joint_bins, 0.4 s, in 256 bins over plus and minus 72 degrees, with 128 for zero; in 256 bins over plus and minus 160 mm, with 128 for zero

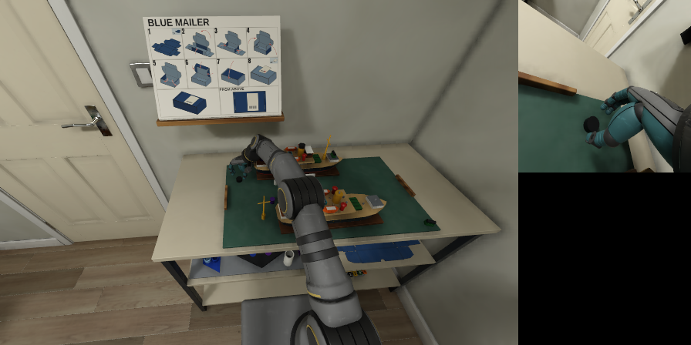R joints -9 57 4 52 31 48 -61, 643 191 45, -1 0 -100, 58 82 -1, 46, tips 13 10 105, 18 68 106, 3 69 105. Torso joints 468. Base. Head -5 44. Camera 23 153 645, 72 -6 -69, -8 -100 0

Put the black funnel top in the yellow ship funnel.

128 128 128 128 128 128 127 149 128 128 128 128 128 128 128 128 128 128 128 128 128 128 128
